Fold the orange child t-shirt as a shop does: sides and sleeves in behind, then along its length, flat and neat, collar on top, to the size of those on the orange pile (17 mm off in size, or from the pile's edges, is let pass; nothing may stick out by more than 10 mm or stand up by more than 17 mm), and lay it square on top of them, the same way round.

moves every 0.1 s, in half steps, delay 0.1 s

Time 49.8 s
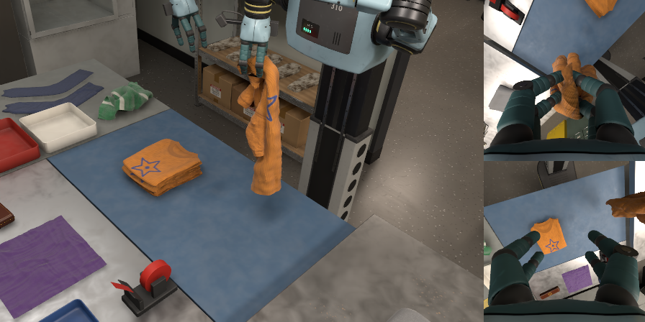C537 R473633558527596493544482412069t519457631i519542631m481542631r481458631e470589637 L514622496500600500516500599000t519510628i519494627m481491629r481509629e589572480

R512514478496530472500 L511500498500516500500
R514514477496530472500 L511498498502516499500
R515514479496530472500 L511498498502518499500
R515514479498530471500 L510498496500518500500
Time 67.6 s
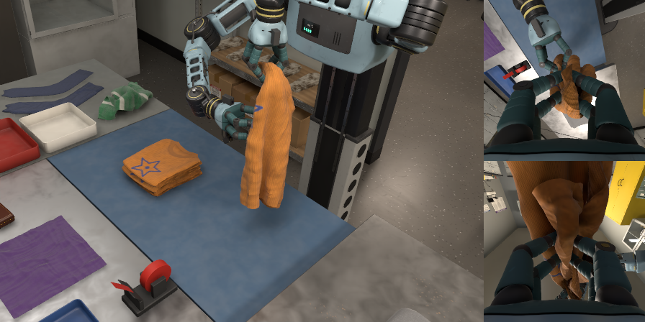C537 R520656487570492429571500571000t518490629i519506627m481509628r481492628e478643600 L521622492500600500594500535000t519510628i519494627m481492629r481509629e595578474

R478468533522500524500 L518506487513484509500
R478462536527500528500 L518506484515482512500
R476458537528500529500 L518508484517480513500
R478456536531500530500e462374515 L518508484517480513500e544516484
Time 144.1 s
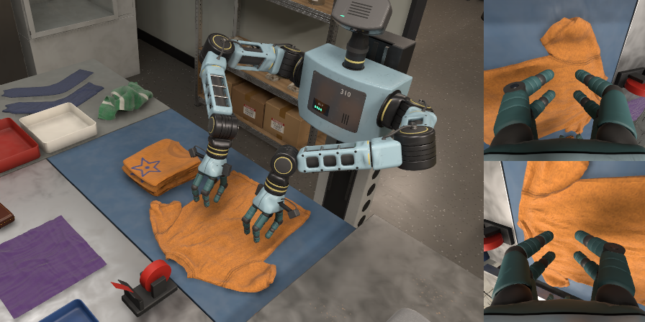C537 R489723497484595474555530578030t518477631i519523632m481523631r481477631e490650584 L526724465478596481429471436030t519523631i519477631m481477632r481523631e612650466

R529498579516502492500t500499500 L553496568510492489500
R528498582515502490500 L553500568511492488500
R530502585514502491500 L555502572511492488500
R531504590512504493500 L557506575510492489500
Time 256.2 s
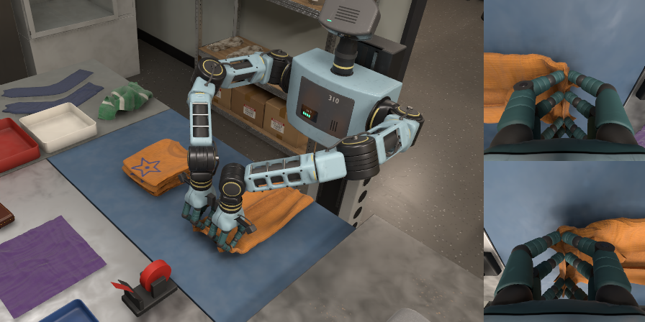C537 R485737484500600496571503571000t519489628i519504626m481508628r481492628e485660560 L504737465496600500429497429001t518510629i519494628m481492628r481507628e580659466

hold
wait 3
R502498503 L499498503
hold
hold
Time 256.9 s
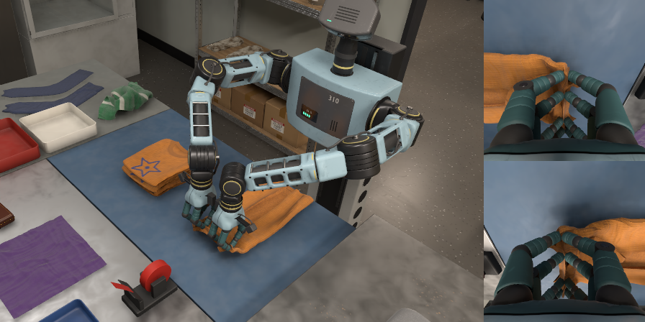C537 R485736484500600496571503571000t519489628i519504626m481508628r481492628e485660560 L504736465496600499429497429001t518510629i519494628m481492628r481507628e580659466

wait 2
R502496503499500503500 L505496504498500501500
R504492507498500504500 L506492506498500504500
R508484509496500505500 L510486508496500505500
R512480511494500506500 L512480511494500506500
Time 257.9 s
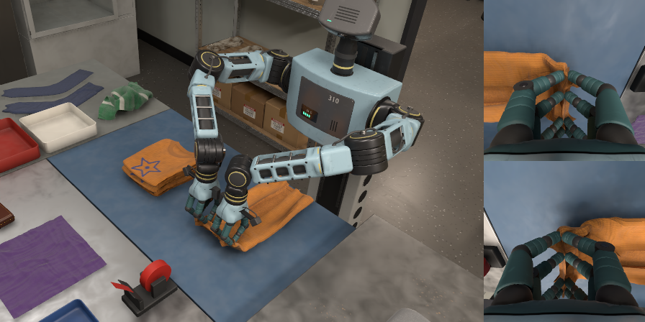C537 R487732486495599491570510570000t519489628i519504626m481508628r481492628e483655564 L506733467491599494430490430001t518510629i519494628m481492628r481508628e584654464

R523482521490500511500e497468521 L522482519490500511500e521464499
R523484521489500512500 L521484522489500512500e517464501
R521486522489500512500 L523486521486500511500
R524488523487500513500 L524488523487500513500
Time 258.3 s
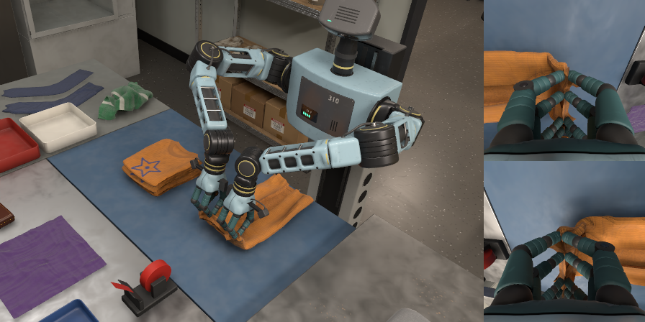C537 R490729489488598485569519569000t519489628i519504626m481508628r481492628e482650569 L509729470485598489431481431001t518511629i519494628m481492628r481508628e588647463

R525490524487500513500 L525490524487500513500
R526490526487500513500 L526490526487500513500
R526492526487500513500 L526490526487500513500
R527494528487500513500 L527492528487502513500i500532476
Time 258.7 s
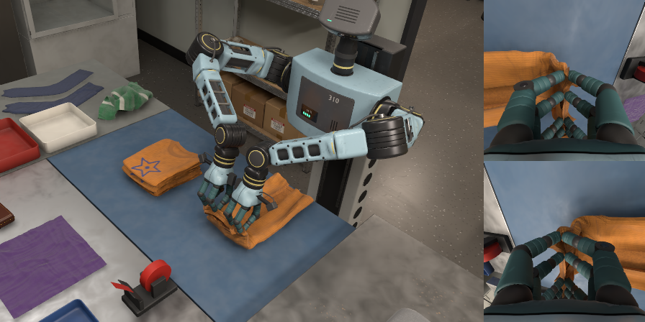C537 R494727493481595477568530567000t519489628i519504626m481507628r481492628e482645572 L513728474477595481433470432000t518511629i519494628m481492628r481508629e591642463

R526494526487500513500 L526494526487502513500
R524496523489500512500 L525498524489500512500
R519498519492500510500 L519498519491500508500
R516498514494500506500 L514500515494500506500
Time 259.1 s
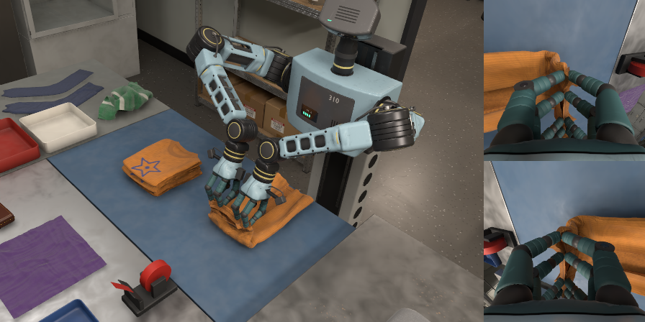C537 R498726497474592470565540565000t519489628i519504626m481507628r481492629e482642575 L517726478470592474435460435000t518511629i519494628m481492628r481508629e593637464

R510498508 L508498509
R506498506498500501500
L504498502498500501500
hold
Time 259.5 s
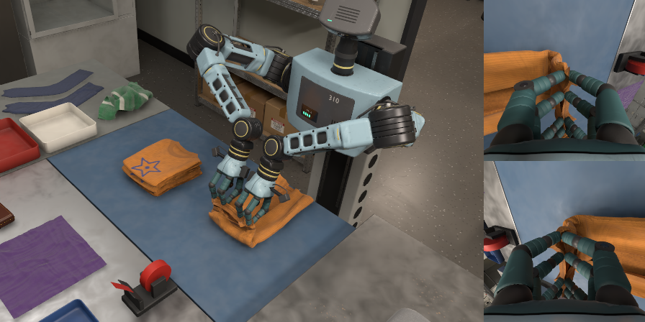C537 R499726498471590468564543564000t519489628i519504626m481507628r481492629e482641575 L518726479467590472436457436000t518511629i519494628m481492628r481508629e594636465

hold
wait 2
L501500502
R501500502498500501500
hold
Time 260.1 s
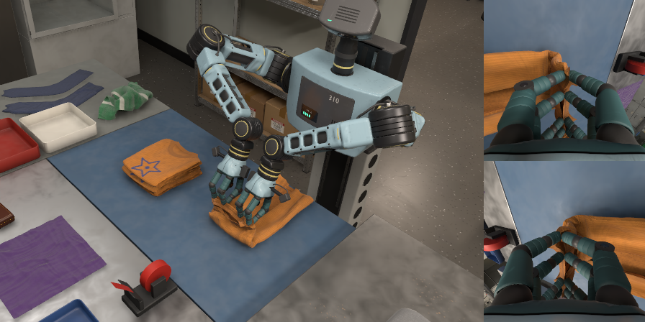C537 R500726498471590468564543564000t519489628i519504626m481507628r481492629e482641575 L518726479467590471436456437000t518511629i519494628m481492628r481508629e594636465

hold
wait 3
R503494501 L503494501
R504488502 L504488502
R506478506502500499500 L506478506
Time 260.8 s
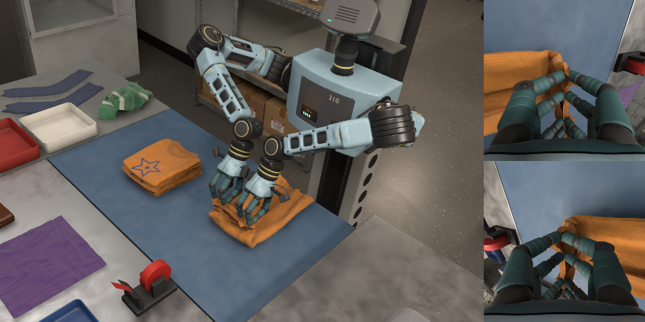C537 R499726498471590467564544563000t519489628i519504626m481507628r481492629e482641576 L518726479467590471436456437000t518511629i519494628m481492628r481508629e594636465

R508470509e505482508 L508472509502500499500e510484505
R509464511 L511464510
R512460511502500499500 L512460511
R513460513 L515458512501500497500
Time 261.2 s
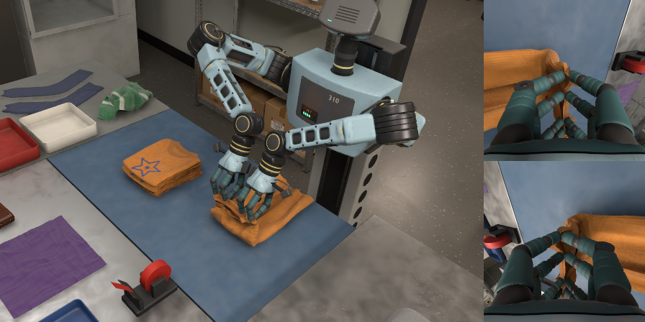C537 R500722499471590468564543564000t519489628i519504626m481507628r481492629e483638577 L519722480467590472436457436000t518511629i519494628m481492628r481508629e596634465

R516460514503500498500 L514460515502500496500
R517460515 L515460516
R515460516503500498500 L516462518
R518462517 L518462517502500499500
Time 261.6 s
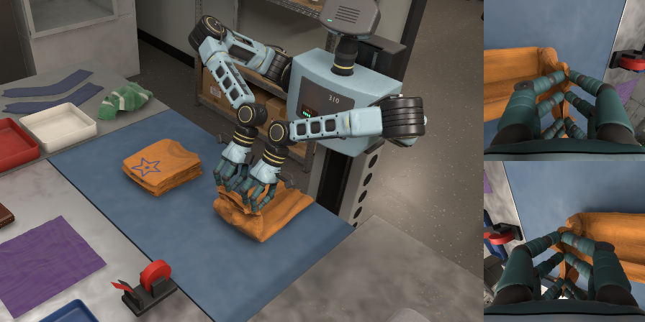C537 R503715501472591469564542564000t519489628i519504626m481507628r481492629e483636580 L521716482469591472435458436000t518511629i519494628m481492628r481508629e599631466

R519464519 L519464519
R520466520 L522466519
R521468522 L523468521
R525468524 L524468523
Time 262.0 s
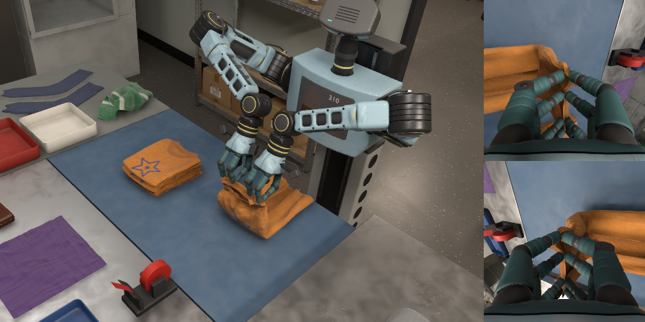C537 R505709504473591469565541564000t519489628i519504626m481507628r481492629e484633583 L524710485469591473435459436000t518511629i519494628m481492628r481508629e602628466

R525470524 L525470524
R525472524 L524472523
R521476522 L523476521
R518482517e506486510 L519480519
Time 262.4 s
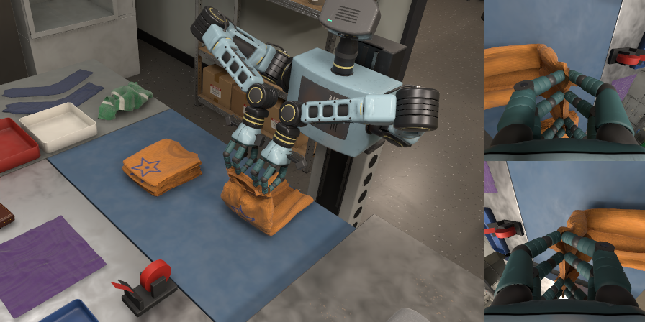C537 R509704508473591469565541564000t519489628i519504626m481507628r481492629e485631586 L528705489469591473435459436000t518511629i519494628m481492628r481508629e606626467

R513486513 L514486515
R510492508 L508492509
R506496506
hold
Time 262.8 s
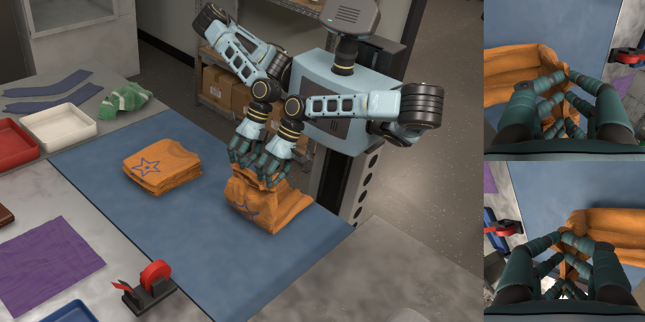C537 R512702511473591469565541564000t519489628i519504626m481507628r481492629e486629588 L531702491469591473435459436000t518511629i519494628m481492628r481508629e607624468

hold
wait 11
R500498500 B499500500
R499498498 L499500498 B498500500
R498498497 L498498497 B497500500
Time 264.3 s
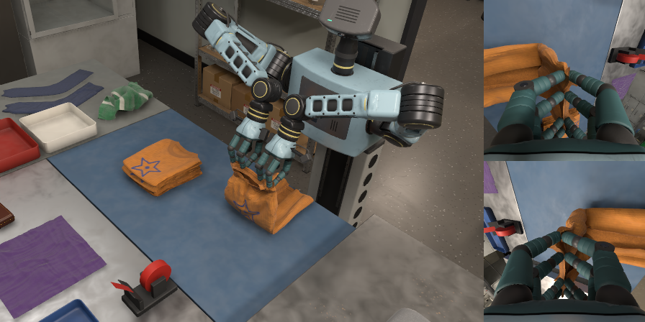C537 R512702511473591470565541565000t519489628i519504626m481507628r481492629e486628588 L531702492469591473435459436000t518511629i519494628m481492628r481508629e608624468

R494500494 L494498494e498498504 B496500500
R493500493 L493498493 B494500500
R491500489 L489500490 B493500500
R489498490 L491498489 B493500500
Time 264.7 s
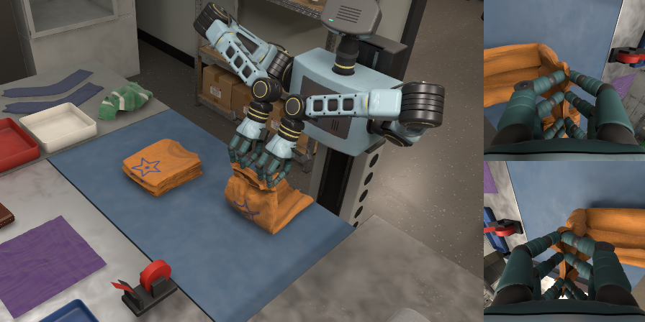C537 R512702511473591470565540565000t519489628i519504626m481507628r481492629e487629589 L531702492469591473435459436000t518511629i519494628m481492628r481508629e608624469

R487498487 L487498487 B492500500
R485500484 L485498484 B490500500
R484500482 L484500482 B489500500
R484498482 L484500482 B489500500
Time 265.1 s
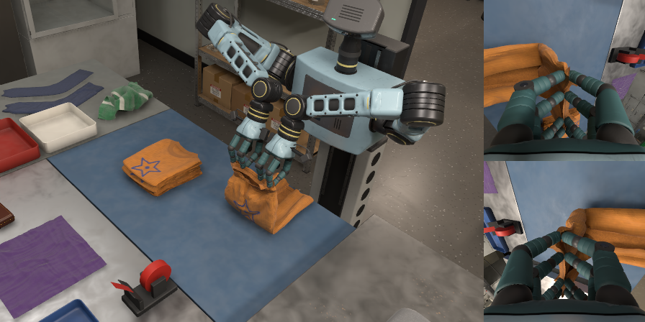C537 R512702511473591470565540565000t519489628i519504626m481507628r481492629e489630590 L531702492469591473435460436000t518511629i519494628m481492628r481508629e610625472

R481498481 L480500480 B488500500
R477498479 L479498478 B487500500
R476498477 L476498477 B486500500
R476498477 L476498477 B485500500
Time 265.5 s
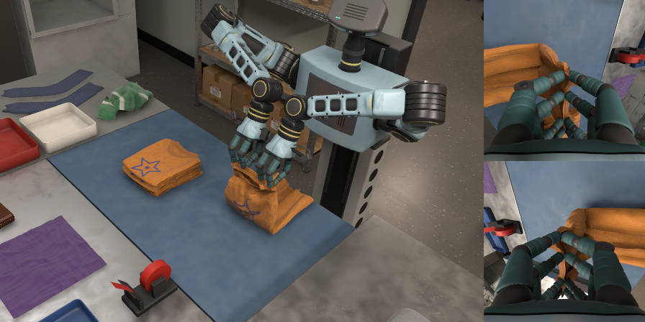C537 R512702511473591470565540565000t519489628i519504626m481507628r481492629e492631593 L531702492470591473435460436000t518511629i519494628m481492628r481508629e612626474

R475498476 L475500476 B485500500
R474498474 L474498474 B485500500
R473500472 L473498472 B484500500
R472500470 L472500470 B483500500
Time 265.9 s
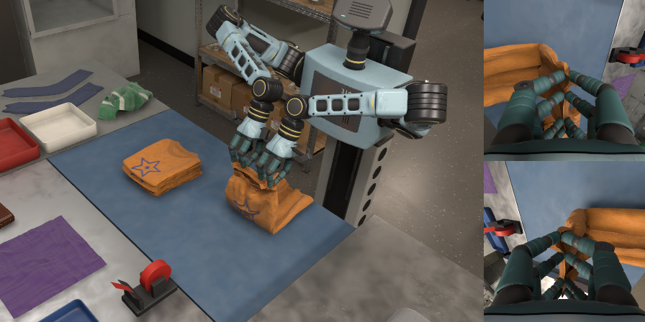C537 R512702511473591470565540565000t519489628i519504626m481507628r481492629e496632595 L531702492469591473435460436000t518511629i519494628m481492628r481508629e615628478

R472498470e503504482 L472498470 B483500500
R472498470 L472498470 B483500500
R471498469 L472498470 B482500500
R469500470498500501500 L471500469 B482500500
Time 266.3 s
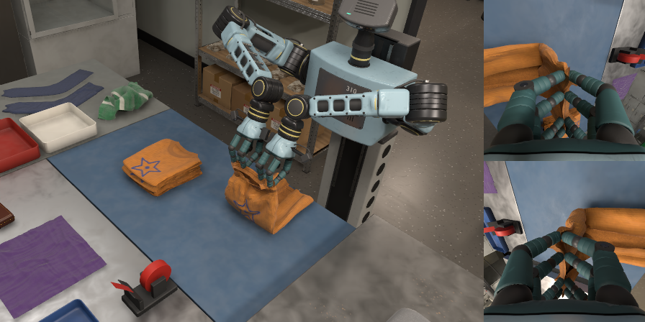C537 R512702511473592470565540565000t519489628i519504626m481507628r481492629e501633598 L531702492470592473435460436000t518511629i519494628m481492628r481508629e617630483

R469498470 L472500470 B482500500
R470498472 L471498469 B483500500
R469498470 L469498470 B483500500
R471498469 L469498470 B483500500
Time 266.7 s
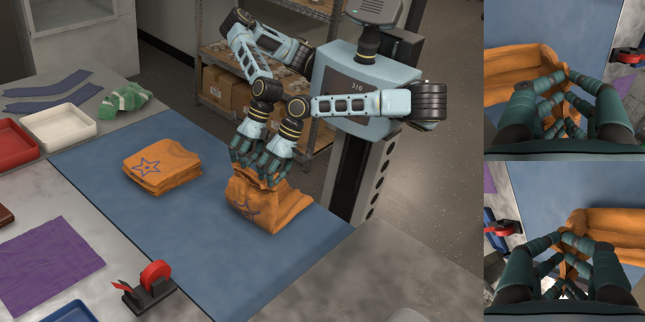C537 R512702511473591470565540565000t519489628i519504626m481507628r481492629e507635600 L531702492470592473435460436000t518511629i519494628m481492628r481508629e620632488

R472500470 L472498470 B483500500
R473498472 L473498472 B483500500
R473498472 L473498472 B483500500
R473498472 L473498472 B484500500
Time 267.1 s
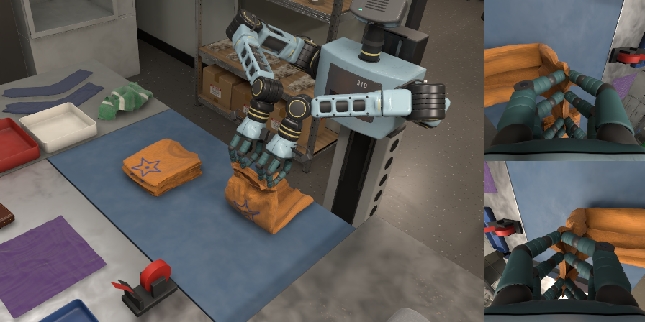C537 R512702511473591470565540565000t519489628i519504626m481507628r481492629e512637602 L531702492470592473435460436000t518511629i519494628m481492628r481508629e621635493

R474498474 L474498474 B485500500
R474498474 L474498474 B485500500
R475500476 L475500476 B486500500
R477498479 L479498478 B487500500
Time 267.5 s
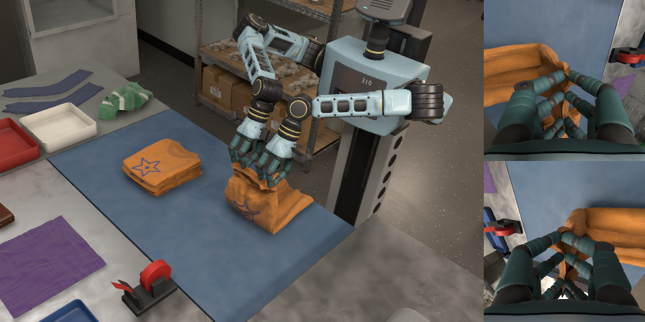C537 R512702511473591470565540565000t519489628i519504626m481507628r481492629e517640603 L531702492470592474435460435000t518511629i519494628m481492628r481508629e623637498

R480498480 L480498480 B487500500
R480500480 L480500480 B488500500
R481498481 L481498481 B489500500
R482498483 L484498482 B490500500
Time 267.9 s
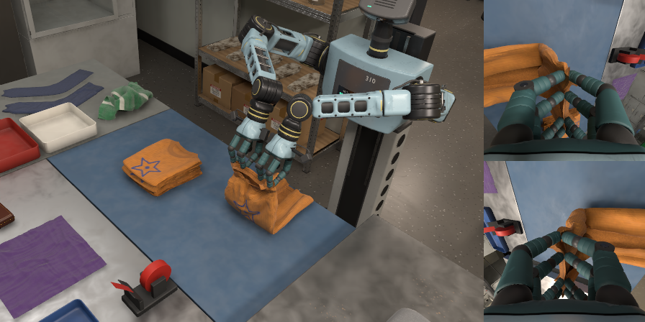C537 R512702511473591470565541565000t519489628i519504626m481507628r481492629e522642604 L531702492470591473435460436000t518511629i519494628m481492628r481508629e624640503

R485500484 L485500484 B491500500
R487498487 L487498487 B492500500
R489498490 L489498490 B493500500
R490498492 L492498491 B494500500
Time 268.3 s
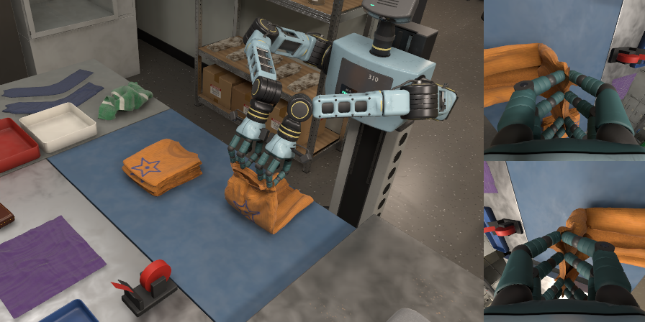C537 R512702511473591469565541564000t519489628i519504626m481507628r481492629e526643604 L531702492470591473435460436000t518511629i519494628m481492628r481508629e624642506

R493498493 L493498493 B495500500
R494500494 L496500493 B496500500
L498500497
R499498498 L499498498
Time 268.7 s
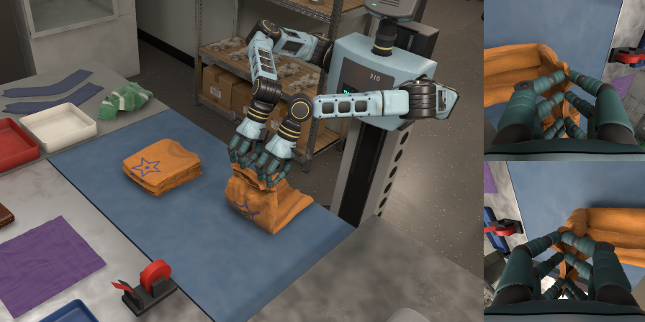C537 R512702511473591469565541564000t519489628i519504626m481507628r481492629e528644604 L531702492469591473435460436000t518511629i519494628m481492628r481508629e624643508

hold
hold
hold
hold
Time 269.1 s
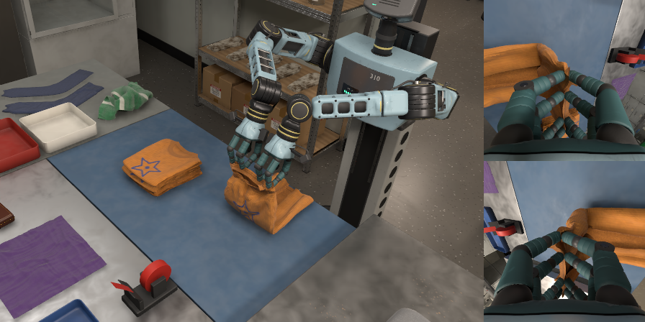C537 R511702510473591469565541564000t519489628i519504626m481507628r481492629e528644604 L530702491469591473435459436000t518511629i519494628m481492628r481508629e624643509

hold
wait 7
R506500506 L506498506
R510500512498500501500 L512500511498500501500
R518500522497500502500 L519500519497500502500
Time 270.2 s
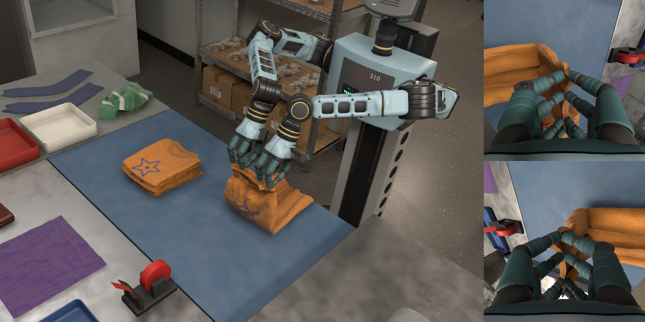C537 R512702510473591469565541564000t519489628i519504626m481507628r481492629e528644604 L530702491469591473435459436000t518511629i519494628m481492628r481508629e624643508

R524500527496500505500 L524500527496500505500
R530500533496500505500 L530500533496500505500
R533500538496500505500 L535500537496500505500
R537502540496500505500 L536502539496500505500
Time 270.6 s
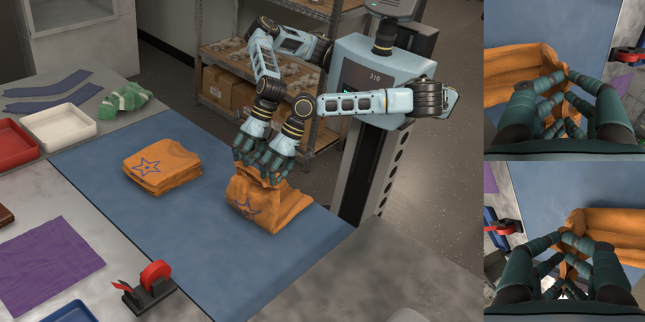C537 R515702514471590467564544564000t519489628i519504626m481507628r481492629e526642608 L533702495467590471436457437000t518511629i519494628m481492628r481508629e627640507

R536504541496500505500 L537502540494500506500
R537508540494500506500 L537506540494500506500
R536510539494500506500 L537508540494500506500
R536514539494500506500 L536514539494500506500
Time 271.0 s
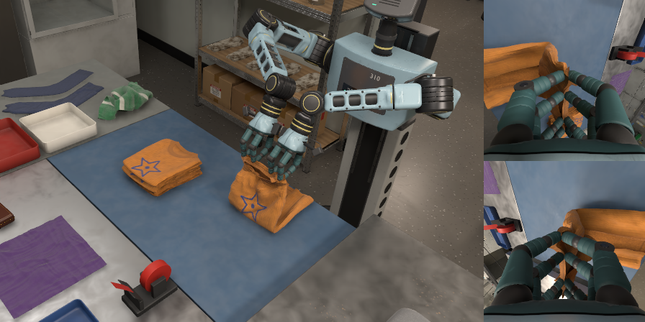C537 R520703520468588465562548562000t519489628i519504626m481507628r481492629e525639614 L539703501464588468438452438000t518511629i519494628m481492628r481508629e633636506

R536516539494500506500 L536518539494500506500
R536520539494500506500 L535520537494502506500
R535522537494500506500e500490514 L534522535493500507500
R534524535494500506500e502490511 L534524535493500507500e504486507
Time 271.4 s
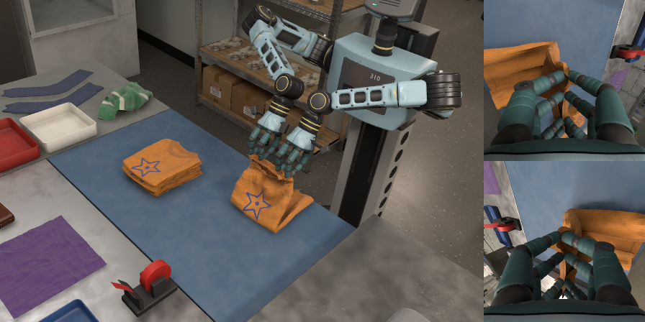C537 R526705526465585461560552560000t519489628i519504626m481507628r481492629e524637618 L545705507461585465440448440000t518511629i519494628m481492628r481508629e636633506

R531526535493500507500 L531526535493500507500m500533476
R530530533493500507500 L530530533494500506500
R529534531493500507500 L529532531494500506500
R528536530494500506500 L528536530493500504500
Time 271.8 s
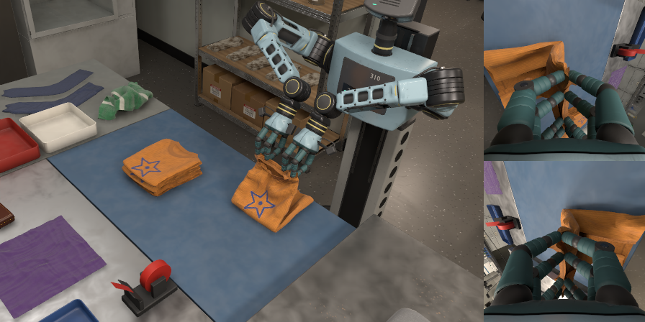C537 R531710532461582458558557558000t519489628i519504626m481507628r481492629e524636620 L550710513457582462442443442000t518511629i519494628m481493628r481508629e637631507

R528538530494500506500 L528538530493500507500
R525538529494500506500 L527540528493500507500
R526540526493500507500 L527540528493500507500
R525540524493500507500 L525540524493500507500
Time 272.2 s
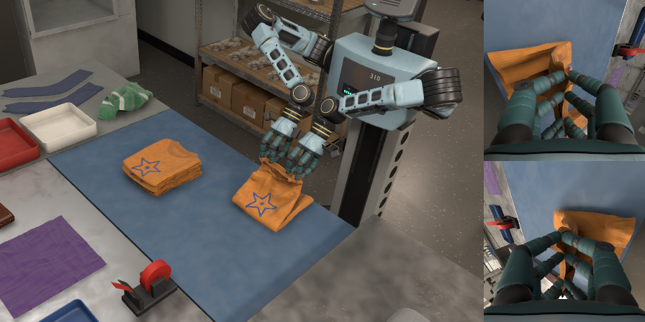C537 R536716537458579455556562555000t519489628i519504626m481507628r481492629e523637619 L554716518454578458444438445000t518511629i519494627m481493628r481508629e635632507

R524542523493500507500e501516476 L524542523493500507500e475514506
R523542521493500507500 L523542521493500507500
R523544521493500507500 L523544521494500506500
R521542518494500506500 L519540519494500506500
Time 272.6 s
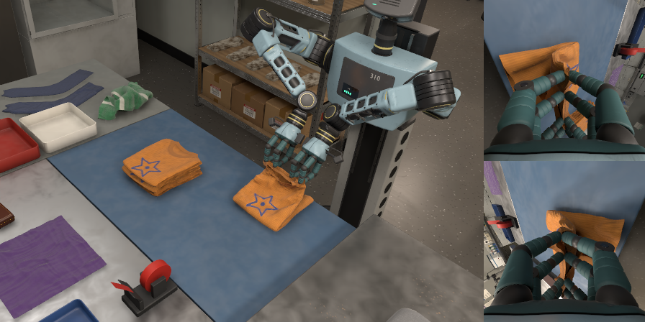C537 R539723540455575451553566553000t519489628i519504626m481507628r481492629e523640616 L558723521451575455447434447000t518511629i519495627m481493628r481508629e631634508

R517538515494500506500 L517538515494500506500
R512530511496500505500 L514530510
R511522510 L511524510498500504500
hold
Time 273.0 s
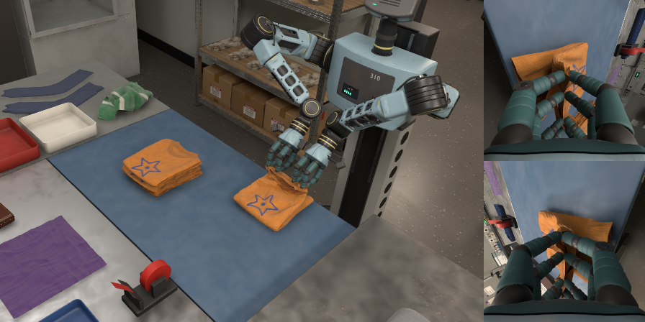C537 R542729543452571449551570550000t519489628i519504626m481507628r481492629e523644612 L561729524449572453449430450000t518511629i519495627m481493628r481508629e627639508

L505506504498500501500
hold
R501500502
R501500502498500501500
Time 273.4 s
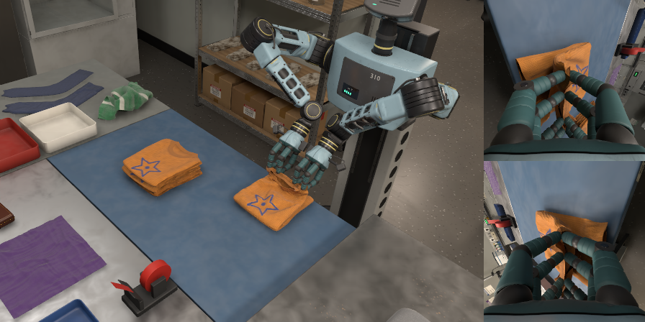C537 R543731543452571449550570550000t519489628i519504626m481507628r481492629e523646611 L561731524448571452450429450000t518511629i519495627m481493628r481508629e626640508

hold
hold
hold
hold
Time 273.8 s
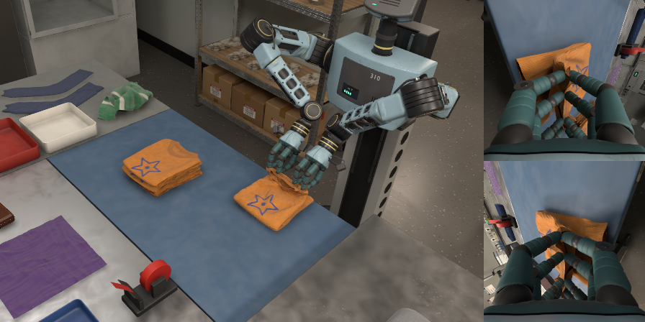C537 R543731543452570448550571550000t519489628i519504626m481507628r481492629e523646611 L561731524448571452450429450000t518511629i519495627m481493628r481508629e626640508

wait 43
R503502501 L501502502
R503504501 L503506501
R504510502 L504510502498500501500
R505514504499500503500 L505514504
R505518504e505508485 L505516504e487510506
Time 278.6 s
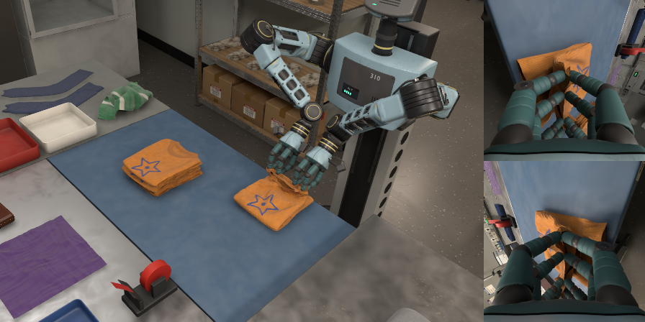C537 R543732543451570448550571550000t519489628i519504626m481507628r481492629e523646610 L562732524448570452450429450000t518511629i519495627m481493628r481508629e626641508

R505518504 L506520506499502503500e487510506
R506520506497500502500 L506520506498500504500e486514504
R506520506 L508522505e487518501
R506520506 L505520504497500502500
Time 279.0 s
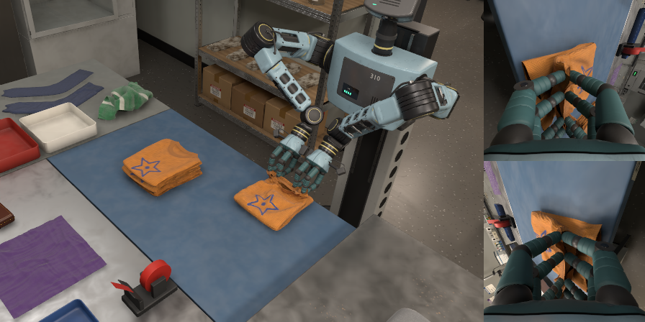C537 R543736544450569448549572549000t519489628i519504626m481507628r481492629e524648608 L562736525447569451451428451000t518511629i519495627m481493628r481508629e624642509

R505518504498500501500 L505518504
R505514504 L505514504
R504510502 L504510502
hold
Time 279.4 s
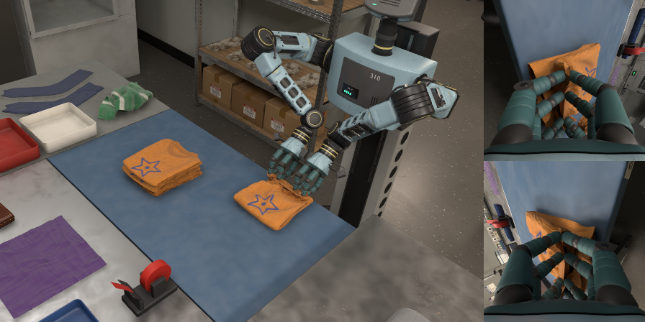C537 R544739544450569447549573548000t519489628i519504626m481507628r481492629e524651606 L563739525446568451451427452000t518511629i519495627m481493628r481508629e622645509

R501502502 L503502501
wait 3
R504500502 L502500503
hold
R506500506 L506500506
